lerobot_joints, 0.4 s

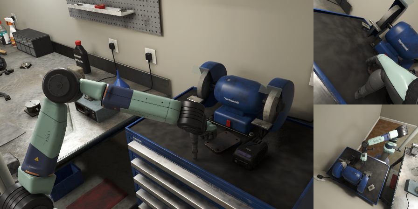R joints 87 -36 126 85 70 66 -88, 250 550 18, 1 3 -100, -33 94 3, 96, tips 15 -10 124, 21 103 125, 5 99 126, -14 107 121, -28 101 104. Camera 738 -102 679, -63 59 -51, 72 69 -8
{"j1.pos": 86.6, "j2.pos": -36.1, "j3.pos": 126.2, "j4.pos": 85.2, "j5.pos": 70.1, "j6.pos": 65.9, "j7.pos": -87.6, "grip.pos": 100, "thumb_x.pos": 15.0, "thumb_y.pos": -9.6, "thumb_z.pos": 123.8, "index_x.pos": 21.1, "index_y.pos": 102.7, "index_z.pos": 125.2, "middle_x.pos": 5.1, "middle_y.pos": 99.3, "middle_z.pos": 126.4, "ring_x.pos": -13.9, "ring_y.pos": 107.1, "ring_z.pos": 120.7, "little_x.pos": -27.9, "little_y.pos": 101.2, "little_z.pos": 104.0}

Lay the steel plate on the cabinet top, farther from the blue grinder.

{"j1.pos": 88.7, "j2.pos": -37.5, "j3.pos": 125.4, "j4.pos": 79.7, "j5.pos": 70.6, "j6.pos": 73.7, "j7.pos": -94.7, "grip.pos": 100, "thumb_x.pos": 14.9, "thumb_y.pos": -9.8, "thumb_z.pos": 124.2, "index_x.pos": 21.1, "index_y.pos": 104.8, "index_z.pos": 125.2, "middle_x.pos": 3.5, "middle_y.pos": 102.8, "middle_z.pos": 125.3, "ring_x.pos": -10.9, "ring_y.pos": 99.4, "ring_z.pos": 123.5, "little_x.pos": -27.9, "little_y.pos": 103.6, "little_z.pos": 102.8}
